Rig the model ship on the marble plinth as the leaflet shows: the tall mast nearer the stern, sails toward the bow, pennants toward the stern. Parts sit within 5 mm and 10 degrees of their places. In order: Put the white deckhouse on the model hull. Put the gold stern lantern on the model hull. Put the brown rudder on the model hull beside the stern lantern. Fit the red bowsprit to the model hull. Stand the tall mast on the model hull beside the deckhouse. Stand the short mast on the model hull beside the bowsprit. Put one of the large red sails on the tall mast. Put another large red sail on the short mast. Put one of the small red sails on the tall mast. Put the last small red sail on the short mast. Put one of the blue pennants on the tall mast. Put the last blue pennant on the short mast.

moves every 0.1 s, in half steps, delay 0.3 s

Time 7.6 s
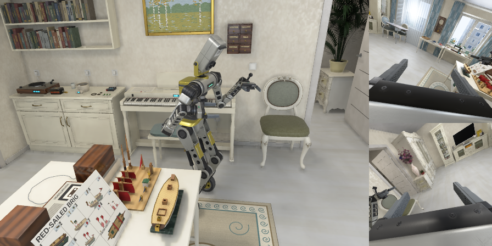C524 R548650617600507505503528404110e469698656 L633655723513507401402487486110e586705792

B573497458
L498500499 B572497459
B570497459
B569498460
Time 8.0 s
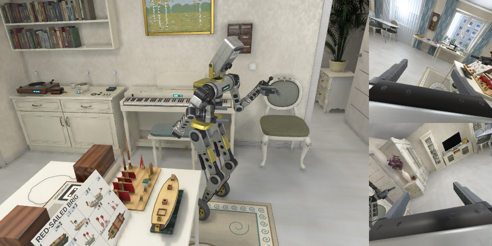C524 R560650597599507492491528404110e487698645 L659655690500507400401487499110e621705765

B567498462
B566498463
B563498464
B560498465
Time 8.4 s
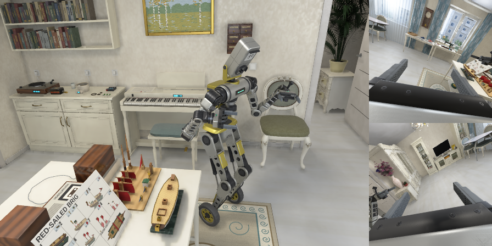C524 R570650576598507480479528406110e503698633 L679655656488507401402487511110e650705736

B557498467
B555498469
B551499471
B547499473
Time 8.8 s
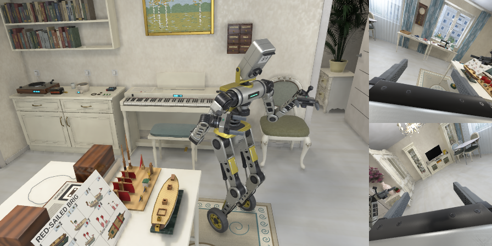C524 R575650559595507471470528409110e512698624 L692655628478507403403487521110e667705714

B544499475
B540499477
B536499480
B532500482
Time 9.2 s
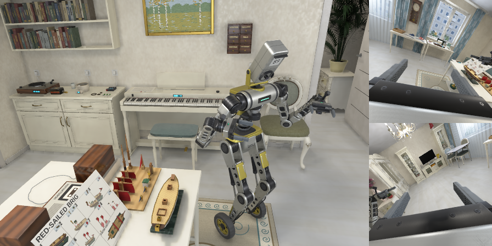C524 R579650542592507462462528412110e522698613 L701655601469507405405487530110e685705689

R500500500 L501500502 B528500484
L501500502 B523500487
B518500490
B514500492
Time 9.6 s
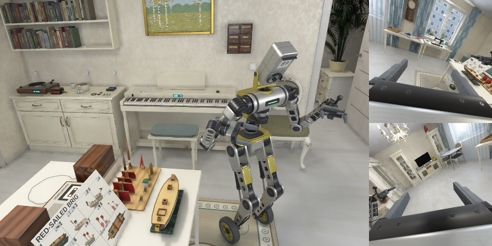C524 R580650530590507456456528415110e528698604 L706655581463507407407487536110e696705670

B509500494
B505500497
B502500498
B503500494
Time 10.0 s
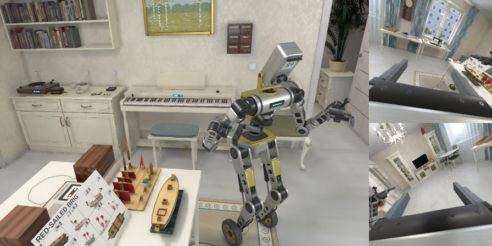C524 R581650524588507453453528416110e532698599 L709655570460507409409487539110e701705659

B507500486
B512500479
B515499473
L501500498 B518499467
